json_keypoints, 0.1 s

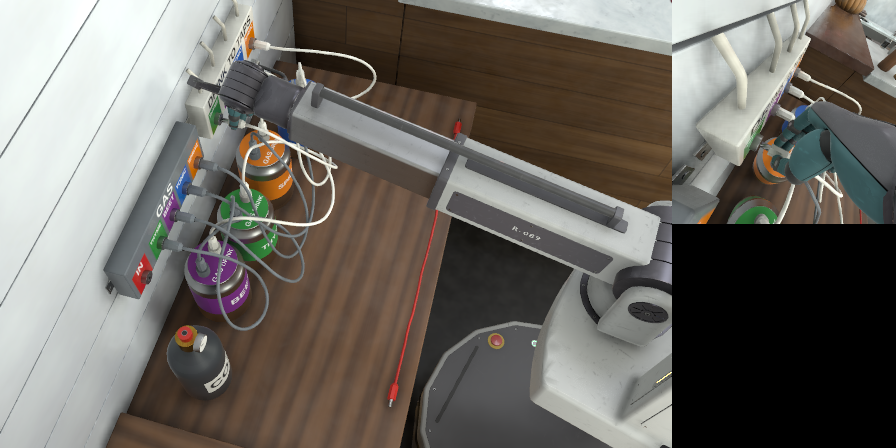R 838 39 1068, 21 23 -95, 27 -95 -17, 10, tips 15 35 122, 23 60 122, 7 61 123, -8 29 64, -17 31 56. Base. Camera 226 662 2155, 26 -42 -87, -85 -52 0
{"arm": {"points": [812.8, 11.3, 1182.0, 834.0, 52.9, 1070.4, 842.1, 24.1, 1065.4], "thumb": [14.5, 34.7, 121.8], "index": [23.2, 59.5, 122.0], "middle": [7.3, 60.6, 122.6], "ring": [-7.7, 29.0, 64.0], "little": [-17.1, 31.1, 56.3]}, "base": [0.0, 0.0, 0.000]}

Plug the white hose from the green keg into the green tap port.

{"arm": {"points": [807.2, 8.8, 1183.1, 831.6, 46.9, 1071.5, 837.7, 28.1, 1068.2], "thumb": [16.5, 48.7, 116.8], "index": [22.2, 56.5, 121.0], "middle": [5.3, 50.6, 117.6], "ring": [-8.0, 28.8, 63.5], "little": [-16.6, 31.1, 57.3]}, "base": [0.1, 0.1, 0.000]}
